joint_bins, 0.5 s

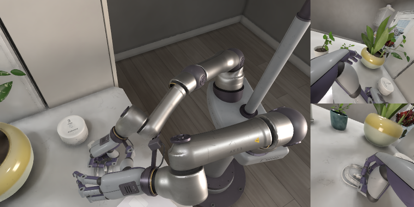R joints -39 76 38 -43 46 66, 687 198 -1, 3 24 -97, 100 -9 1, 0, tips 17 40 114, 24 60 114, 6 32 79, -11 28 70. L joints 6 25 62 24 42 16, 662 297 250, 30 -76 -57, -93 -38 1, 106, tips 17 24 129, 30 -126 131, 6 -127 131, -19 -127 127. Camera 600 576 852, -15 -59 -79, -98 20 3

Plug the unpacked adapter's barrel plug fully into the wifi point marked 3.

127 132 119 126 135 132 0 128 121 131 129 137 131 128 132 140 128 130 141 128 128 128 128 128 128 255 128 128 128 128 128 128 128 128 128 128 128 128
